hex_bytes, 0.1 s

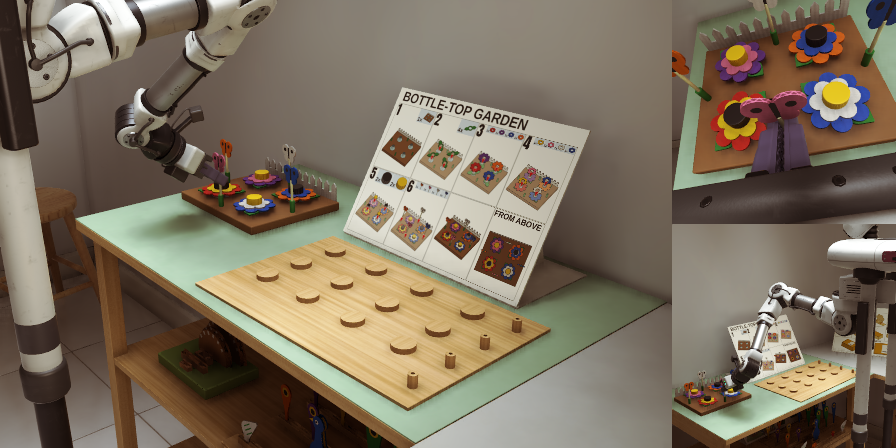R -235 521 1574, 61 62 50, 64 0 -77, 3. Base. Camera 601, 0 37 93, 100 0 0

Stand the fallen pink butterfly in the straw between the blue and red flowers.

7E6800816800800800FFF800800800
